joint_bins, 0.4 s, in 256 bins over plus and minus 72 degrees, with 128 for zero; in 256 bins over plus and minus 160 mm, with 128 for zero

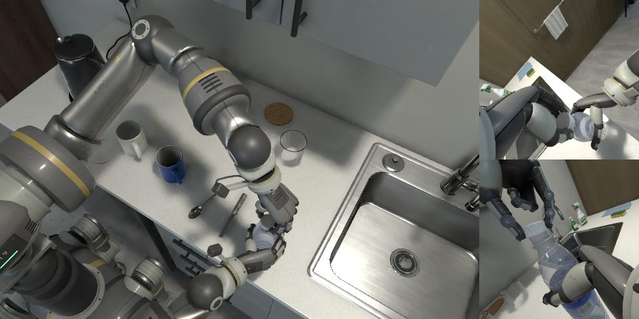R joints 85 -6 -85 74 -127 17 -84, 542 357 166, -34 88 -34, 93 37 3, 48, tips 12 9 106, 18 78 107, 4 63 105, -11 68 102, -23 71 91. L joints -7 123 21 105 111 -54 18, 556 340 260, -13 3 -99, -98 17 13, 22, tips 13 -16 105, 21 -50 105, 6 -50 105, -9 -36 47, -18 -35 43. Torso joints 241. Camera 660 61 951, -29 46 -84, 84 53 0

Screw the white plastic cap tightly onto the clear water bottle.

128 128 128 128 128 128 128 105 128 128 128 128 128 128 128 128 128 128 128 128 128 128 128 135 121 123 136 116 136 135 21 128 128 128 128 128 128 128 128 128 128 128 128 128 128 128 128
